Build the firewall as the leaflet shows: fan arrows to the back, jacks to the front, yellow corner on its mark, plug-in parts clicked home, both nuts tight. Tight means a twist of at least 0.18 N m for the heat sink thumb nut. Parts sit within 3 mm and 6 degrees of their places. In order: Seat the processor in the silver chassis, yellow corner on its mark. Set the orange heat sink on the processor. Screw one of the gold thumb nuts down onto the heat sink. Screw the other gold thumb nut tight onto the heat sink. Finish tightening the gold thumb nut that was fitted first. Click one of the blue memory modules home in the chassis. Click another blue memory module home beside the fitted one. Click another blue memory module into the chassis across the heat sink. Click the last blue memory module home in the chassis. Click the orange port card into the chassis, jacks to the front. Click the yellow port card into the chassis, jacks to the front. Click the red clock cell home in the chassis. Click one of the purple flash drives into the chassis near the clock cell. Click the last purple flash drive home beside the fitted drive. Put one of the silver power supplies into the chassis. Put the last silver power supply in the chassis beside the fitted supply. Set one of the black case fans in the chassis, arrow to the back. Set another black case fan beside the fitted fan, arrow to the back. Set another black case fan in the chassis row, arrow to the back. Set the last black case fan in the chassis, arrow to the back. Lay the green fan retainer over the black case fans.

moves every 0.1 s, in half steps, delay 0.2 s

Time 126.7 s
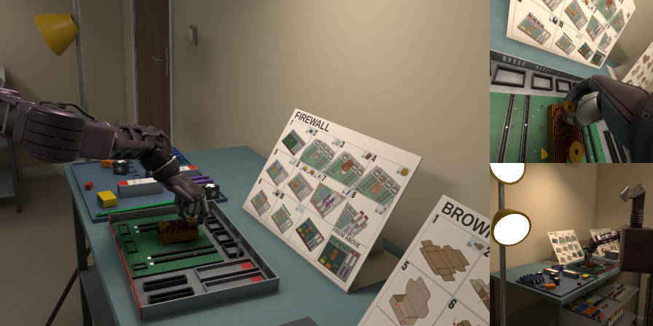C520 R475626493500600500597500477017t509525604i521554605m506555605r491536547l482535543e423561440

R498496501t503507498i499496499m500497499
Rt500499500i500501500m500501500
R498492501t500497500i501503500m500503500
R496484501t500496500i500505500m500505500
R496478501498498501500t502491500i500510500m500509500r500500503l500500502
R498482501500484500500t503492500i499507500m500506500r500499503l500499503
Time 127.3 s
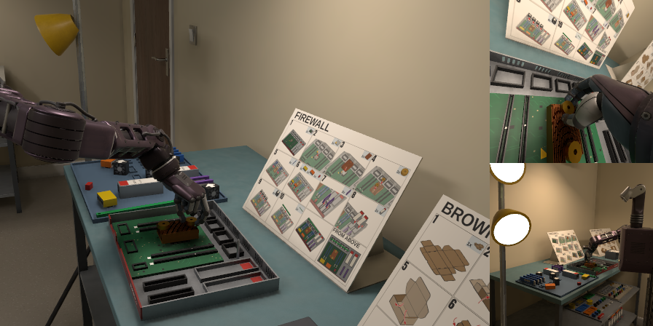C520 R475625493500600500597500477022t509522604i521556605m506557605r491536547l482535543e423561440

R502490499500466500500t503495500r500498506l500498505
R499496498500442500500r500500504l500499503e468494470
R498498501500424500500r500500503l500500503
R498498501502414501500r500500502l501500501
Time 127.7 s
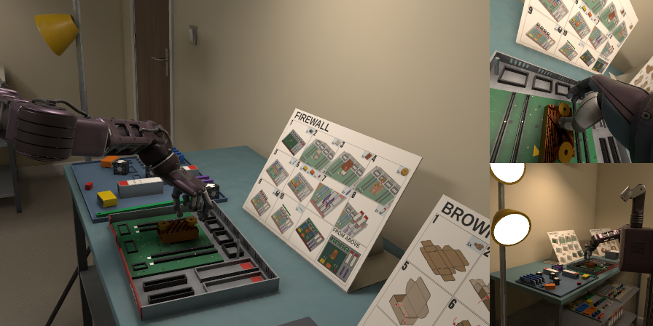C520 R475622493500600500600500493037t512515604i520564605m506564605r492534551l482533547e421559437

R498500501501412502500r500500502l501500501
R499498502500416500500l500500501
R501498502499420498500l500500501
R501498502501424498500r500499501l500500501
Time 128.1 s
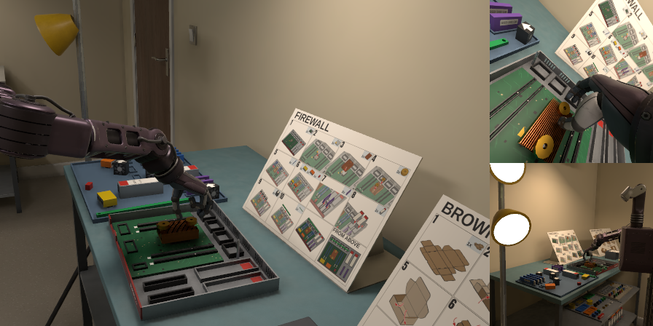C520 R475622493499600500587501550037t512515604i520564605m506564605r492534554l482533549e415557432

R501500502502424499500
R499498504502434499500
R497498505502460499500
R497498503500484500500
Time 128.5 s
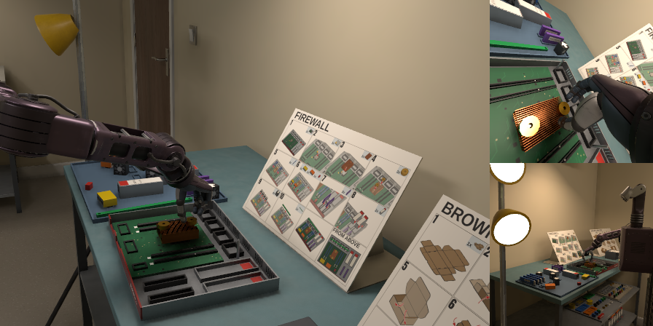C520 R476622492500600500550500587037t512515604i520564605m506564605r492534555l482533550e415556433

hold
hold
R499500502
hold
hold
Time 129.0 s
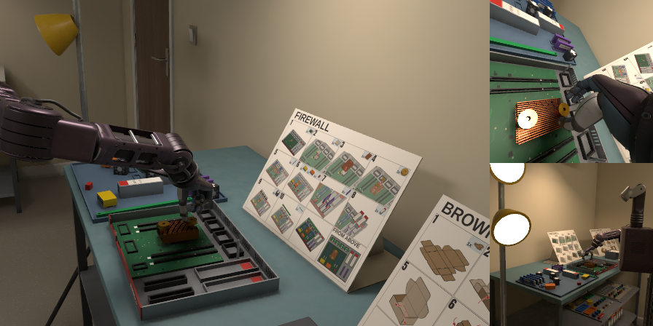C520 R476622493500600500539500592037t512515604i520564605m506564605r492534555l482533550e417558434

hold
R499510502
R499520502
R499520502t501507500i500497500m499496499
R498514501t500500501i500500501m499500500
Rt501510499i500495500m500495499r500500499
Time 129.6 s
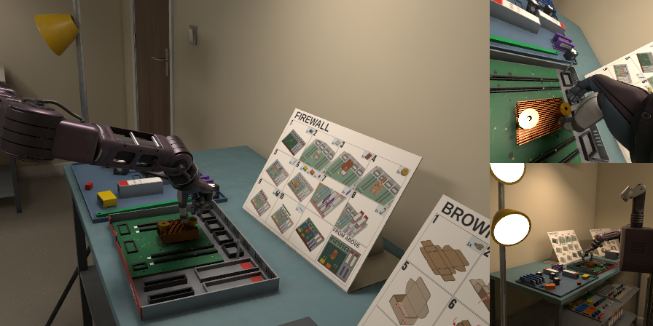C520 R476624493500600500539500592037t512515604i520564605m506564605r492534555l482533550e417559434

Rt500499500i500499500m500500501r500500501
Rt500499500
Rt499502501i500495500m500496501r500500501
Rt500503500i500495500m500495500
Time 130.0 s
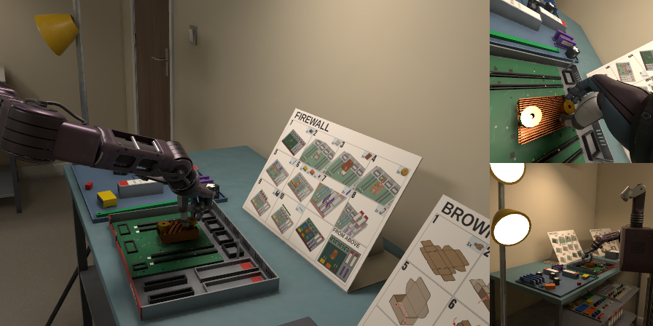C520 R475626493500600500539500592028t513520604i520561605m505561605r492533555l482533550e418559434

Rt500504500i500495500m500494500
Rt500505500i500495500m500494500
Ri500495500m500499500
Rt500501500i500499500
Rt501509497i499495498m500494497r500500499
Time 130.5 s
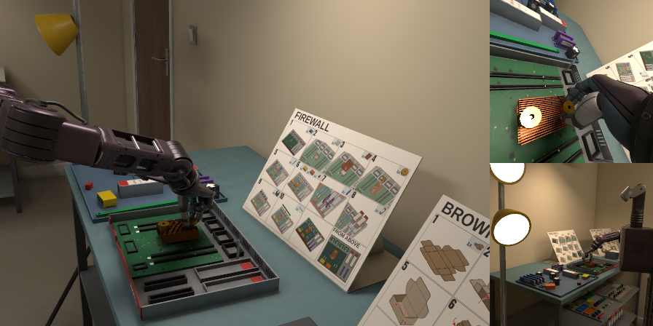C520 R476626493500600500539500592021t513523605i520555606m505556606r492533556l482533550e418559434

Rt502518494i498491497m500489496r500500497l500500498
Rm500489496l501500498
Rt501517494i499490497m499489496
Rr500500498l501501498
Rr500500498
Rr500500498l500500498
hold
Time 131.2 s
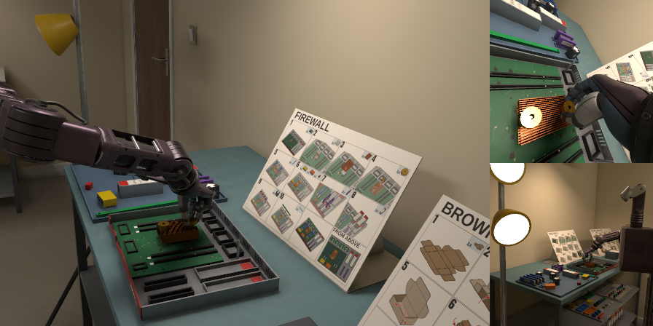C520 R475626493500600500539500592017t513525604i521554605m505555605r492533553l482534547e418559434

Rr500500498l500500498
R499498502498502501500
R499498502498516501500
R498500501498530501500r500501498l500501498
R500498500500538500500
